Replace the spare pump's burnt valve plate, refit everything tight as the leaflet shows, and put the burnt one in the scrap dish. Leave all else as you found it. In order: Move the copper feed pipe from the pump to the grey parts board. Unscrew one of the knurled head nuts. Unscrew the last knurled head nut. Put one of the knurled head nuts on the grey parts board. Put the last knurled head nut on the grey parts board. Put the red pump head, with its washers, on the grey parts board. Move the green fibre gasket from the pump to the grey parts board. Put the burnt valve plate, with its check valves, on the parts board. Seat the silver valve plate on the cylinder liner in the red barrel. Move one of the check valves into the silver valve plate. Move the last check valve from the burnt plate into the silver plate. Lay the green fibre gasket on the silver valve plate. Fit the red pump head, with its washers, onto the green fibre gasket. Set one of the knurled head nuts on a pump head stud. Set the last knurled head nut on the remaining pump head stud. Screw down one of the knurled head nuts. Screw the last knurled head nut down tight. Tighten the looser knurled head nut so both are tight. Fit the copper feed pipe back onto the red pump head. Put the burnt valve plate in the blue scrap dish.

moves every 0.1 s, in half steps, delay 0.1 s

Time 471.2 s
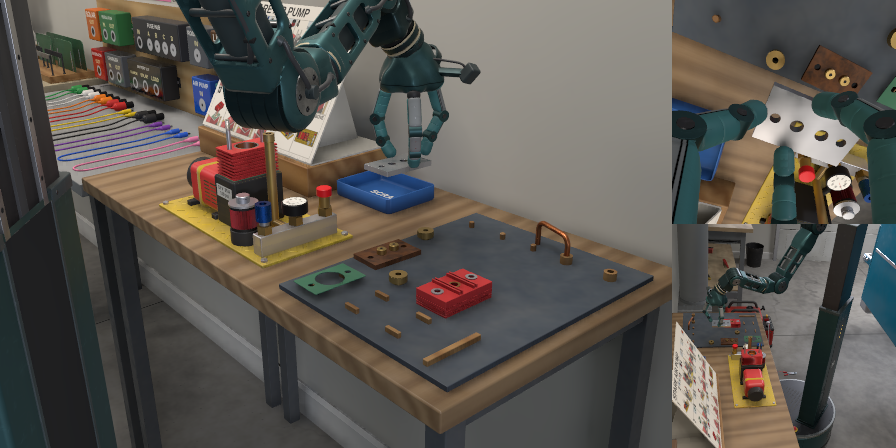C522 R522579523501600501414502449044t500476652i529517656m470517656e481543456

R420448540
R418450540500500500500
R416456541
R411468543
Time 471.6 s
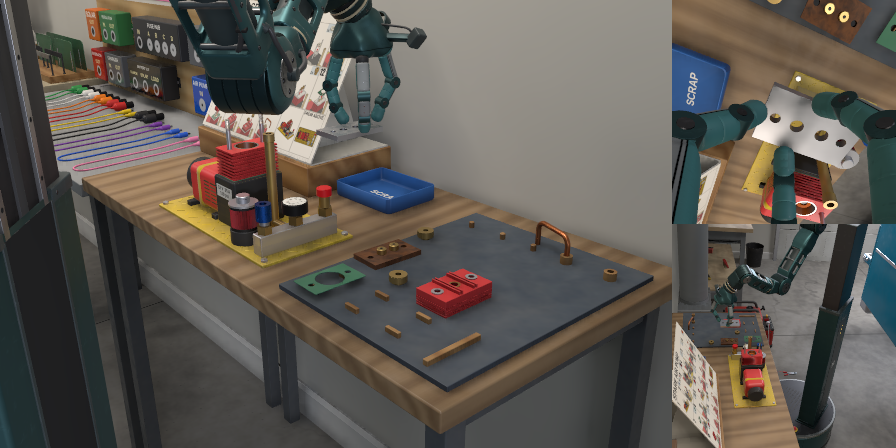C522 R507569531502600502414502449044t500476652i529517656m470517656e476541462

R409478543500498500500
R407486544
R407494544
R407496544
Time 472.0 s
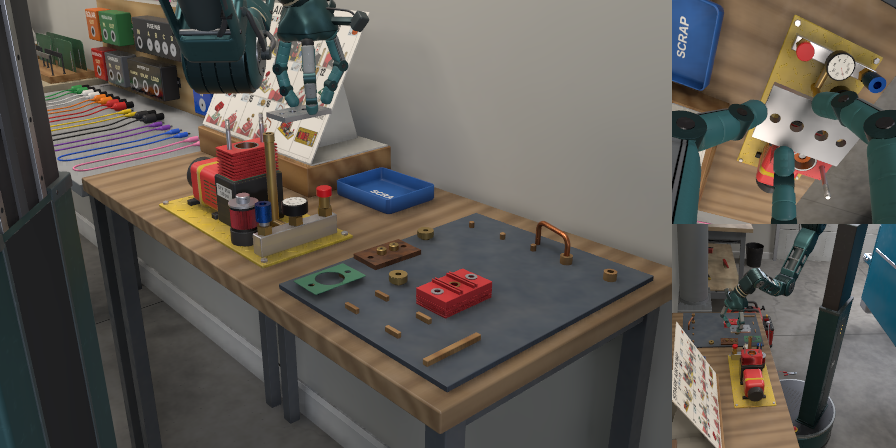C522 R484565542502600502414503448044t500476652i529517656m470517656e465535472

R409498543503500501500
R422504537
R440508529
R467506517
